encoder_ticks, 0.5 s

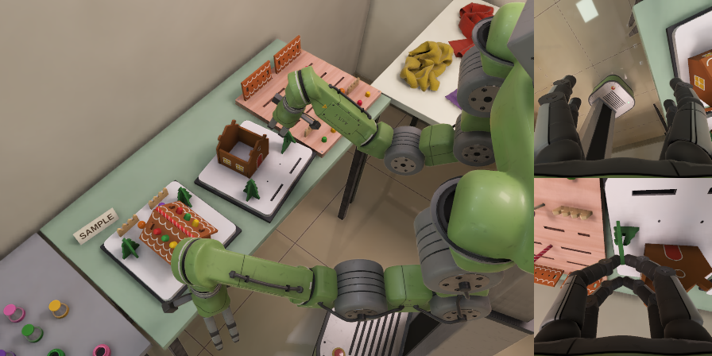R joints -5 -14 55 84 113 136 45, 525 -222 115, 30 -23 -92, 17 97 -19, 0, tips 18 -9 146, 18 8 146, -18 5 146, -18 -6 145. L joints 20 -19 86 50 109 160 -133, 460 337 135, 0 0 -100, 74 -67 0, 126, tips 18 74 147, 18 -74 147, -18 -74 147, -18 74 147. Torso joints 726. Base. Camera 236 586 1100, 21 -52 -83, -92 -38 0
1989,1890,2668,3004,3336,3598,2561,0,18,-9,146,18,8,146,-18,5,146,-18,-6,145,2279,1836,3025,2615,3292,3872,531,126,18,74,147,18,-74,147,-18,-74,147,-18,74,147,726,0,0,2048

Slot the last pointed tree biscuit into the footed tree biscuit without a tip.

2090,1894,2611,3059,3516,3564,2576,0,18,4,139,18,-11,137,-18,-13,136,-18,11,136,2280,1836,3026,2615,3292,3872,530,126,18,74,147,18,-74,147,-18,-74,147,-18,74,147,726,0,0,2048
